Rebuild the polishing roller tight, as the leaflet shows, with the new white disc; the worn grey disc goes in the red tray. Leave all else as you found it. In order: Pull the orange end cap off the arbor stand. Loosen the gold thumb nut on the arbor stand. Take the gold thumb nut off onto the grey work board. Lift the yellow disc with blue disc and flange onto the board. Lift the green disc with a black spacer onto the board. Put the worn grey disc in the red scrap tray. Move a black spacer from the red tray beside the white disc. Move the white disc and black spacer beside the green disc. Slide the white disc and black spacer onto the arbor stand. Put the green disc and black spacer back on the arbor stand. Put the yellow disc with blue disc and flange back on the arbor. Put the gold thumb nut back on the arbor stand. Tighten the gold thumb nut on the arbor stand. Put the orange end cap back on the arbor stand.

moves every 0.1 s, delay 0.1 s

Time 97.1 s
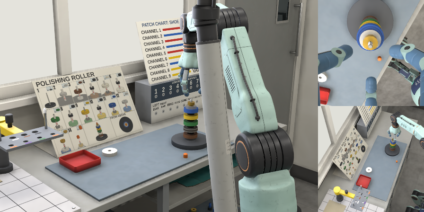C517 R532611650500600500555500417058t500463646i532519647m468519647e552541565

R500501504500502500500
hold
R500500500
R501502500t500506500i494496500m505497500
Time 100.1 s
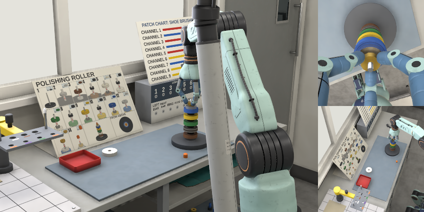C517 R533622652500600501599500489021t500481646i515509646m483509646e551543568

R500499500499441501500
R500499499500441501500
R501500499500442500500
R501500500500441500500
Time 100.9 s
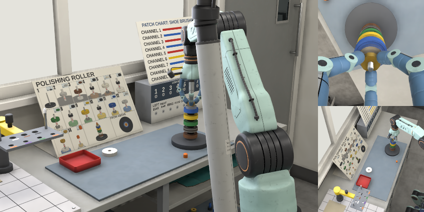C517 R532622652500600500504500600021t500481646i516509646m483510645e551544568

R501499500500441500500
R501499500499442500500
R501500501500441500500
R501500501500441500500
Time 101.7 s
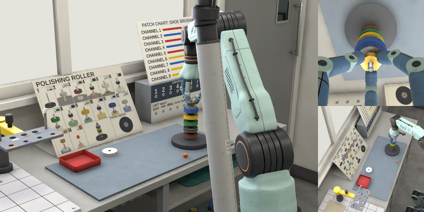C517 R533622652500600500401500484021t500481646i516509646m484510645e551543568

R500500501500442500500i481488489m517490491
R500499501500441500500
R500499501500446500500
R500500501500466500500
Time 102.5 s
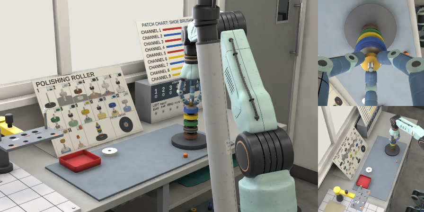C517 R533622652500600500488500401021t500481645i515509646m483510646e551544568

R500500500500507500500t500499500i499500500m501500500
R500500500501526500500t500498500i502501500m498501500
R500500500501546500500t500496500i503502500m496501500
R500500500500556500500
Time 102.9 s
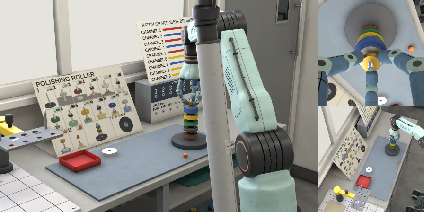C517 R533622652500600501462501408025t500479646i518510646m482512646e551543568

R500500501500557500500m498500500
R500500501500557500500i502502500
R500500500500557500500t500499500i502501500m499501500
R500500500500557500500i502501500
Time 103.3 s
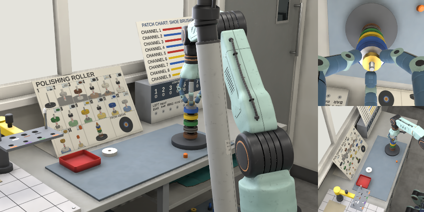C517 R533622652500600500405500468030t500477646i520512646m479512646e551543568

R500500500500557500500
R500500500500557500500t500499501
R500500500500557500500
R500500500500557500500
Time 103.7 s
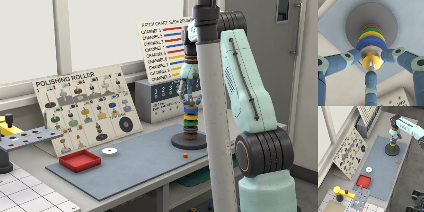C517 R533622652500600500409500542033t500476646i521512646m479512646e551543568

R500500500500557500500
R500500500500557500500
R500500500500557500500
R500500500500557500500
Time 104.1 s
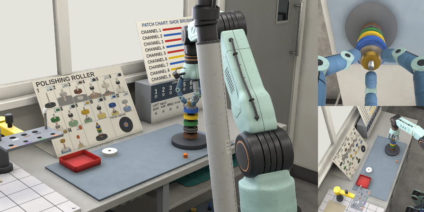C517 R533622652500600500483500599033t500475647i521512646m479512646e551544568

R500500500500557499500
R500500500500557499500
R500500500501557500500
R500500500501558500500
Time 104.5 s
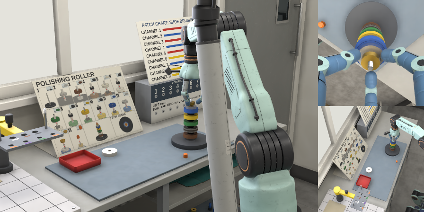C517 R533622652500600500564500577033t500475647i521512646m479512646e551544569

R500500499501557500500
R500500500500557500500
R500500500500556500500
R500500500500557500500
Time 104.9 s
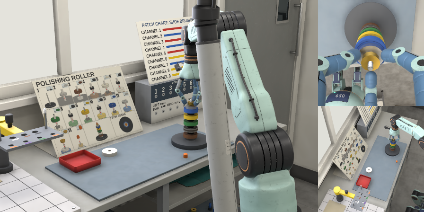C517 R533622652500600500600500502033t500475647i521512646m479512646e551544568

R499500500501557500500
R500500500501557499500
R500500500500553499500
R500500500500533500500
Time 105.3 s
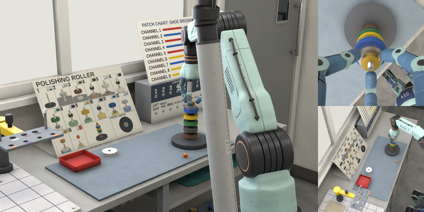C517 R533622652500600501574500432033t500475647i521512646m479512646e551543568

hold
R500500500500502500500
hold
hold
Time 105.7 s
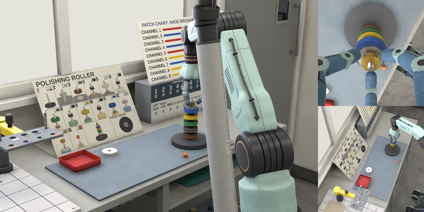C517 R533622652500600500551500414033t500475647i521512646m479512646e551544568

R500500500500499500500t500505500i496498501m503498501
R500500500500498500500
R500500500500494500500t500505500i496498500m504498500
R500500500500487500500t500503499i497498499m503498499
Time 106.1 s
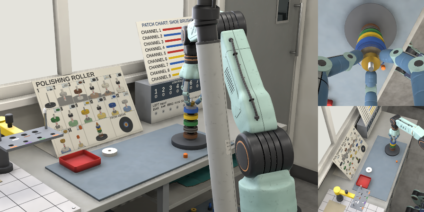C517 R533622652500600500552500415028t500479647i519511647m480511647e551544568

R500500499500470500500t500506497i492495496m508495496
R500500499500453500500t500507497i492495496m509495496
R500500500499445500500t500508497i491495496m509496496
R500499500499444500500t500509496i491494495m510496495
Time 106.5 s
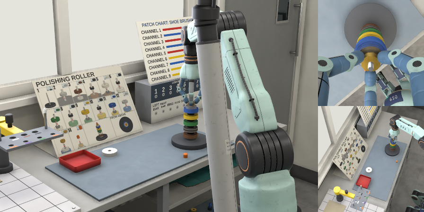C517 R533622652500600501583500444023t500480646i516510646m482509646e551543568

R500499500500444500500t500510496i489493495m512495495
R501499500500443501500t500511495i488492493m513494493
R501499500499443501500i488491493m514493493
R501499500500444500500
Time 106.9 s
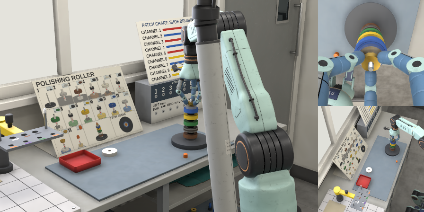C517 R533622652500600500593500536022t500481646i516510646m483509646e551543568

R500499500500444500500
R500499500500443500500
R501499500500444500500
R501499500500443500500
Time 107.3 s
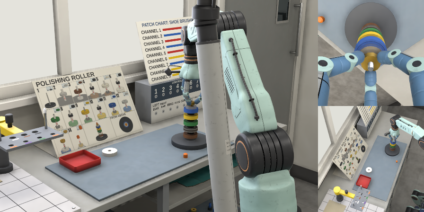C517 R533622652500600501535499594022t500481646i516509646m483509646e551543568

R501499500499443500500
R501499500499443500500
R500499500500444500500
R500499500500443500500
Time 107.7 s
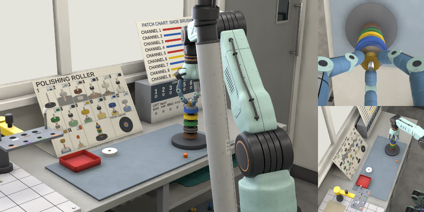C517 R533622652500600500453500588022t500481646i517509646m483509646e551544568

R501499500500443500500
R501499500500444500500
R500499500500444500500
R500499500499444500500
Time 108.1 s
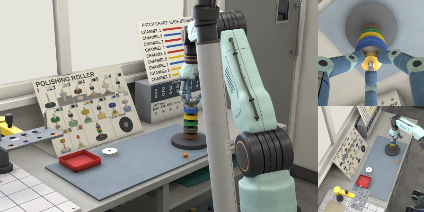C517 R533622652500600501403500523022t500481646i516509646m483510646e551543568

R500499500499443500500
R500499500500443500500
R500499500500444500500
R500499500500444500500
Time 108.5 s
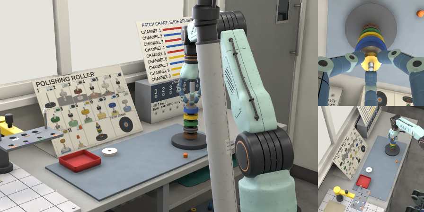C517 R533622652500600500413500450022t500481646i516509646m483509646e551543568

R500499500500443500500
R500499500500447500500
R500499500500467500500
hold
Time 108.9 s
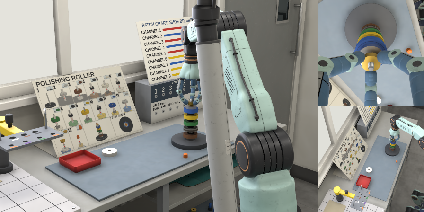C517 R533622652500600500484500401022t500481646i516509646m483509646e551543568

Rt500510496i490493495m510495496
R500499500500500500500t500508497i492494496m508496497
hold
Rt500506497i494495497m506497497
R500500500500502500500t500502499i498498499m502499499
R500500500500507500500t500499500i501500500m499500500
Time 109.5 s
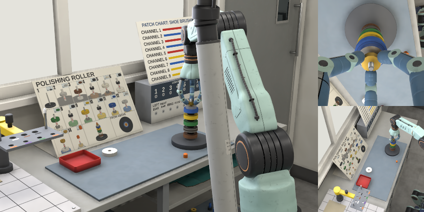C517 R533622652500600500488500401022t500481646i517509646m483510646e551543568

R500500500500526500500t500497500i503501500m497501500
R500500500500546500500t500496500i503502500m497502500
R500500500500554500500
R500500500500556500500
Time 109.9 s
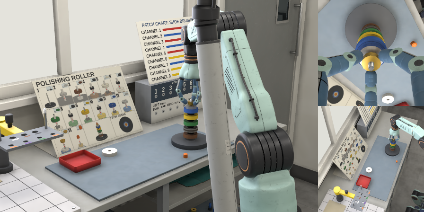C517 R533622652500600500461500408027t500479646i519510646m481511646e551543568

R500500500500557500500t500498500i501501500m499501500
R500500500500557500500i501501500
R500500500500557500500i501501500m499500500
R500500500500557500500i501501500m499500500
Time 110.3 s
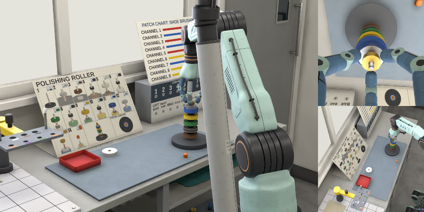C517 R533622652500600500402500478033t500475646i521512646m479512646e551544568

R500500500500557499500
R500500500500557499500
R500500500501558500500
R500500500501557500500
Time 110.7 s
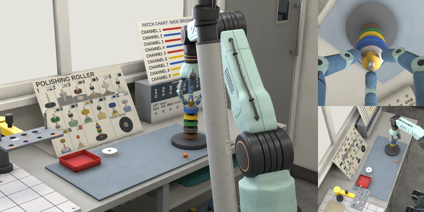C517 R533622652500600500420500560034t500475646i522513646m478512646e551544568

R500500500500556500500
R500500500500556500500
R500500500500557500500
R500500500501557500500
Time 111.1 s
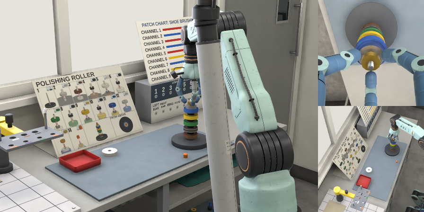C517 R533622652500600500483500599034t500475646i522513646m478512646e551544568

R500500500501557500500
R500500500500557500500
R500500500500556500500
R500500500500557500500
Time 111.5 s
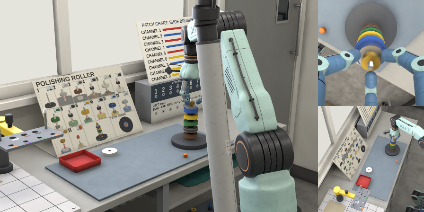C517 R533622652500600500563500577034t500475646i522513646m478512646e551544568

R500500500501557500500
R500500500501557500500
R500500500500557500500
R500500500500557500500
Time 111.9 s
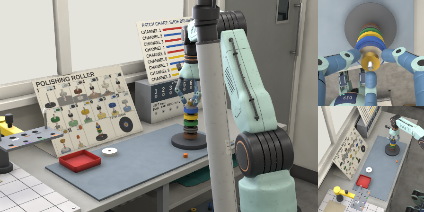C517 R533622652500600501600500492034t500475646i522513646m478512646e551543568

R500500500500556499500
R500500499500552499500
R500500500500533500500
R500500500500512500500
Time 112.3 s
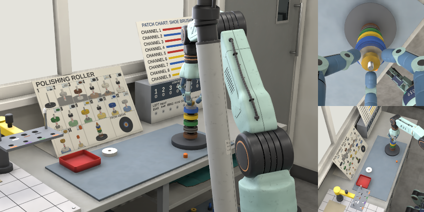C517 R533622652500600500561500420034t500475646i522513646m478512646e551544568

hold
hold
Rt500504500i496498500m504498500
R500500500500498500500
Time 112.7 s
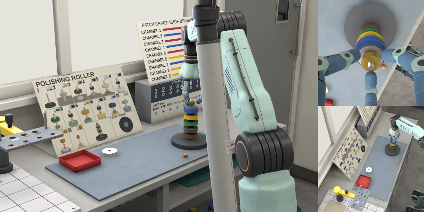C517 R533622652500600500552500414034t500475646i522513646m478512646e551544568

R500500500500494500500t500504500i496498500m504498500
R500500500500487500500i498499499m502499499
R500500500500470500500t500505498i494496497m507496497
R500500500500453500500t500508497i490494495m511494495
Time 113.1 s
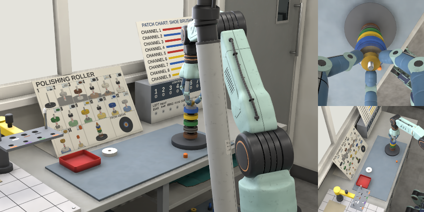C517 R533622652500600500560500420026t500479646i518511646m481511646e551544568

R500500500500446500500t500507497i492495496m509496496
R500499500500444501500t500507497i492494496m509496496
R500499500499443501500t500508496i491493495m511495495
R500500500499443500500t500509496i490492495m512495494
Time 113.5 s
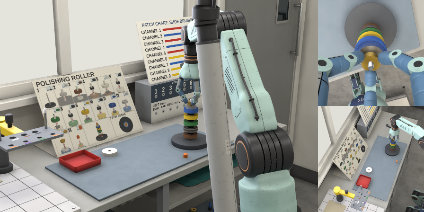C517 R533622652500600500600500494023t500480646i516510645m483509646e551543568

R500500500500443500500t500510496i488491494m514494494
R500499500500443500500
R500499500500444500500
R500500500499444500500
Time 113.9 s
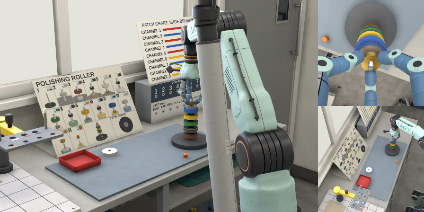C517 R533622652500600500570499571022t500481646i516510645m483509646e551543568

R500499500499443500500
R500499500500444500500
R501500500500444501500
R501500500499443500500
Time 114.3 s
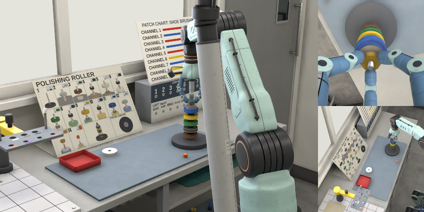C517 R533622652500600501504499600022t500480646i516510645m483509646e551543568

R500499500499444500500
R500500500500444500500
R500500500500443500500
R500499500499443500500
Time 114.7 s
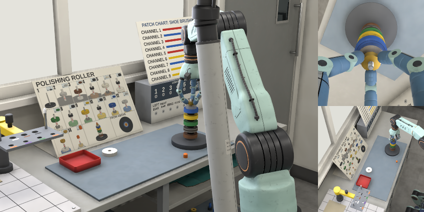C517 R533622652500600501420500560022t500481646i516510646m484509646e551543568

R501500500499444500500
R501500500500444500500
R500499500500444500500
R500500500500443500500
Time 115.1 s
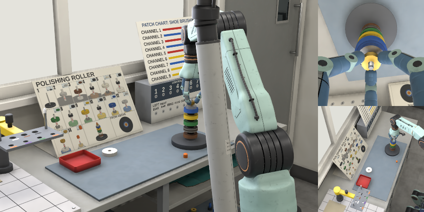C517 R533622652500600500400500491022t500481646i516510646m484509646e551543568

R501500500500443500500
R501499500500443500500
R500500500500444500500
R500500500500448500500
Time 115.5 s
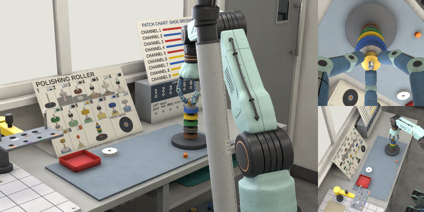C517 R533621652500600500451500413022t500481646i516510646m484509646e551543568

R500499500500468500500
R500500500500488500500
hold
hold
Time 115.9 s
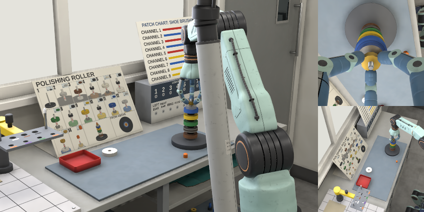C517 R533621652500600500489500401022t500481646i516510646m484509646e551543568

R501500500500502500500t500508496i491493495m510496495
R501500500500507500500t500503499i497498499m504498499
R500500500500525500500t500499500i501501500m499500500
R500500500500544500500t500497500i503502500m497501500
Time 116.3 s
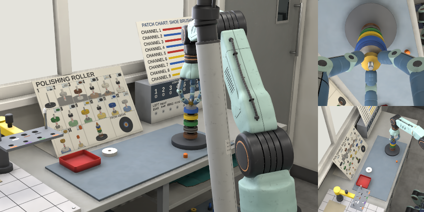C517 R533621652500600500479500402023t500480646i517510646m483510646e551543568

R500500500500552500500t500496500i503502500m497501500
R500500500500554500500
R500500500500555499500m498501500
R500500500500555499500t500499500i501501500
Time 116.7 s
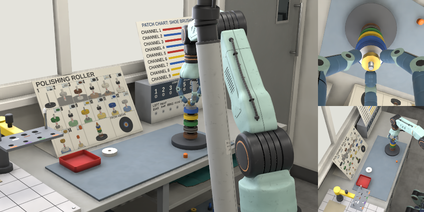C517 R533621652500600500416500445030t500476646i520512646m480511646e551543568

R500500501500555500500t500499500i502501500m498501500
R500500500500555500500m499501500
R500500500500554500500m499501500
R500500500501555500500t500499500
